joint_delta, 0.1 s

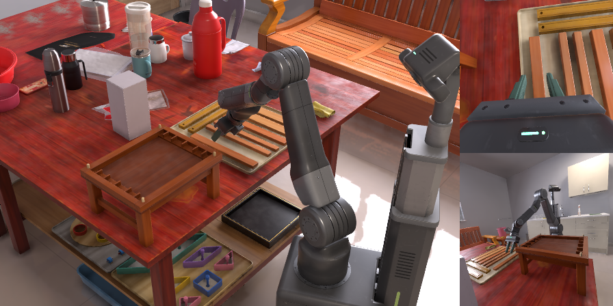R joints 42 37 84 22 26 146, 503 -425 74, 52 -24 -82, -42 -91 0, 42. Torso joints 295. Base. Camera -37 1224 1201, 24 -79 -57, -96 -29 -1

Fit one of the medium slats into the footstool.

R502504499508500489501 B500500500
